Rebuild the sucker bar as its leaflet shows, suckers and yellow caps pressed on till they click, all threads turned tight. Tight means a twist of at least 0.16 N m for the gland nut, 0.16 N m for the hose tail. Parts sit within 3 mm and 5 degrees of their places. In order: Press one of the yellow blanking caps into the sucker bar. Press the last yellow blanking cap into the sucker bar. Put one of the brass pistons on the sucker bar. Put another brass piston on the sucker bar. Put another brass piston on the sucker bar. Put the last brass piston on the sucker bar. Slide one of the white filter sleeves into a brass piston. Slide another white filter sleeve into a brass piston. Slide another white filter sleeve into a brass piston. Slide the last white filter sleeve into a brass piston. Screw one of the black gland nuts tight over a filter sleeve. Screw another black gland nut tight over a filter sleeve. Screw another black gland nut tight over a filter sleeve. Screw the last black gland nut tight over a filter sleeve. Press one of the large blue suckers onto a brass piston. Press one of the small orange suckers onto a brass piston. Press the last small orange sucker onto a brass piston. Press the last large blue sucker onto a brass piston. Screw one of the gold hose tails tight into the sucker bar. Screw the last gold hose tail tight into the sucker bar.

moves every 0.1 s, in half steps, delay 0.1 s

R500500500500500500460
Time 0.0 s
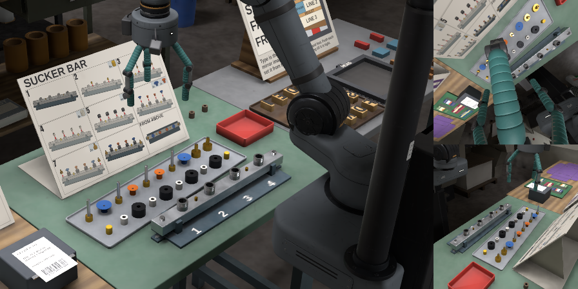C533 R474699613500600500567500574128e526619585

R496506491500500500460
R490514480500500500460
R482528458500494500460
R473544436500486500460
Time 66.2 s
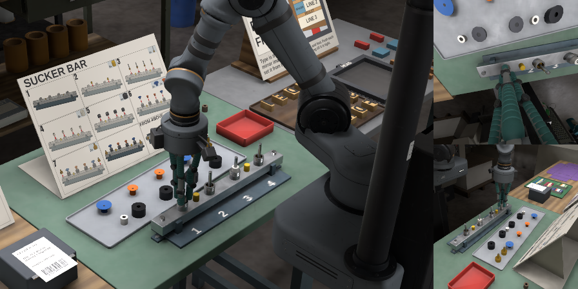C533 R492744578500600500516500599015e522620574

hold
hold
hold
hold
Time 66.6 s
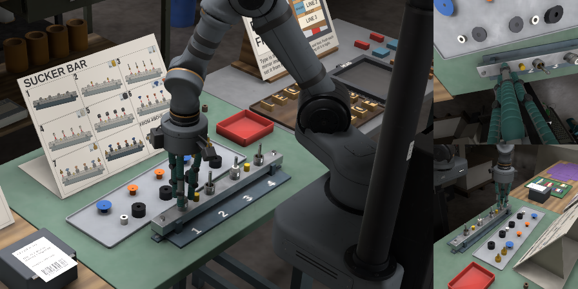C533 R492744578500600500516500599028e522620574

hold
hold
R500486500
R498466500
R490444498
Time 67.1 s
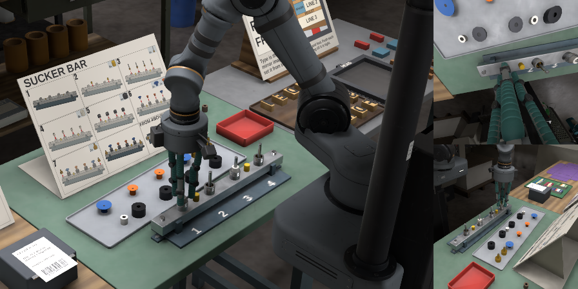C533 R492742578500600500516500599027e523619574

R478432498500500500503
R446450496
R416478492
R400504489
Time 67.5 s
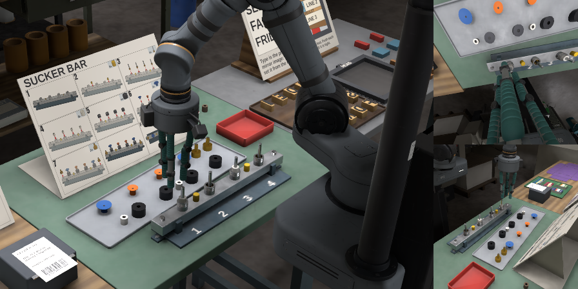C533 R484730578499600500516500599030e528615572

R400520489
R416544492
R432564495
R452580497e439558501
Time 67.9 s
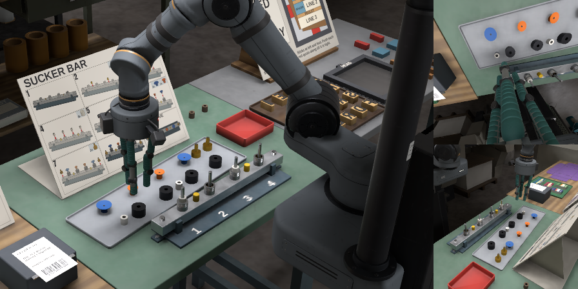C533 R465737576501600500516500599030e511624570

R472584497e455556504
R490568498
R498544502
R500522500
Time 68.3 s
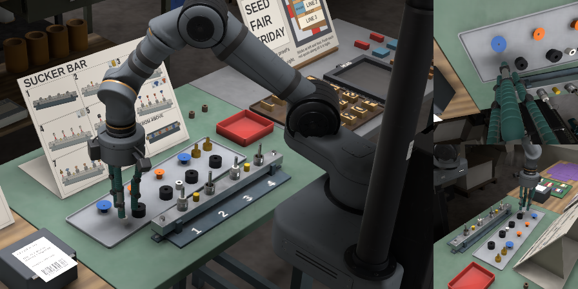C533 R460752576501600500516500599030e500635571

hold
hold
hold
hold
R498510500
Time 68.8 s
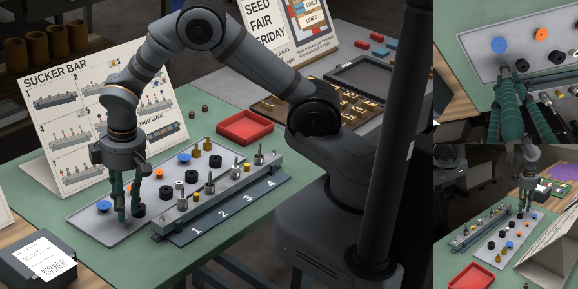C533 R460754576500600500516500599030e499637571

R498518500
R498520500
R500516500
R500508500
